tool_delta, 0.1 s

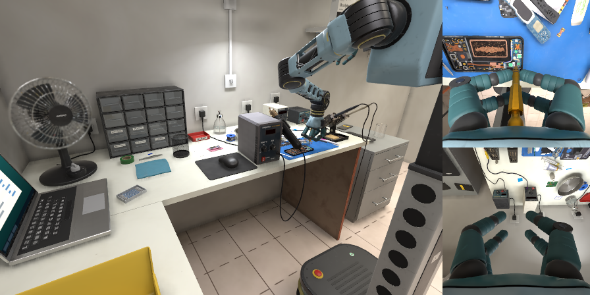R 588 43 1202, -26 82 51, -89 0 -45, 30, tips 18 -23 131, 19 23 131, -19 23 131, -19 -23 131. L 450 417 1047, 0 100 0, 88 0 48, 5, tips 19 10 109, 19 -11 109, -19 -6 108, -19 6 108. Base. Camera 1214, -1 39 92, 100 2 0

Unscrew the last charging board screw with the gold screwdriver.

R500500500500500500501i500500500m500501500r500499500 L510485500500500576495t500497498i500505496m500503498r500497498 B500500500
